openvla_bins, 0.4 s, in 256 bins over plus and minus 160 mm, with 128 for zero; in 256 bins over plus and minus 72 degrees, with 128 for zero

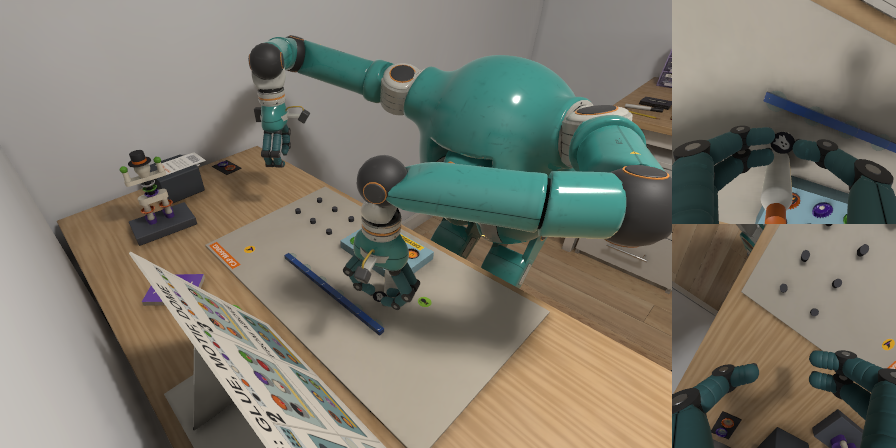R -135 -157 969, 5 80 59, -17 59 -79, 48, tips 0 -33 129, 12 32 130, -12 32 130. L 76 128 686, 5 80 60, -87 -26 42, 17, tips 0 17 129, 12 -17 130, -12 -17 130. Base. Camera 557, -5 -81 -59

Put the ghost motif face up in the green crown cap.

128 128 128 128 128 128 97 128 128 128 128 128 128 128 128 128 57 110 157 123 66 82 32 128 128 128 128 128 128 128 128 128 128 128 128
